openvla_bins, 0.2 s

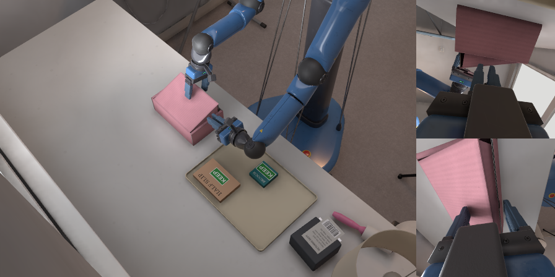R -46 -185 1736, -12 68 73, 74 -42 52, 74. L 17 -71 1655, -64 -47 61, -74 59 -32, 13. Base. Camera 1455, -8 -54 -84

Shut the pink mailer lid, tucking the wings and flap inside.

130 131 134 140 139 119 200 153 141 109 131 119 106 75 128 128 128
